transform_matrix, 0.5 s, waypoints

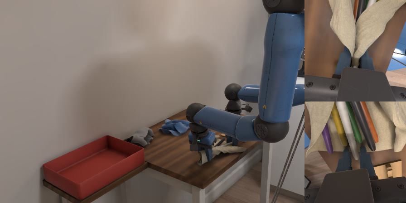R 417 -95 16, 0 0 -100, 100 -8 0, 20. L 420 89 21, 5 -34 -94, -99 -14 0, 20. Base. Camera -336 1121 702, 67 -66 -33, -71 -70 -5
right matrix: 0.085 0.996 0.004 0.417 0.996 -0.085 0.002 -0.095 0.002 0.004 -1.000 0.016; gripper: 0.020
left matrix: 0.133 -0.990 0.047 0.420 -0.930 -0.141 -0.339 0.089 0.342 0.001 -0.940 0.021; gripper: 0.020
base: 0.000 0.000 0.000

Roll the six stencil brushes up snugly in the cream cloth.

right matrix: 0.085 0.996 0.004 0.418 0.996 -0.085 0.002 -0.095 0.002 0.004 -1.000 0.016; gripper: 0.013
left matrix: 0.132 -0.990 0.046 0.421 -0.931 -0.139 -0.338 0.089 0.341 0.002 -0.940 0.020; gripper: 0.019
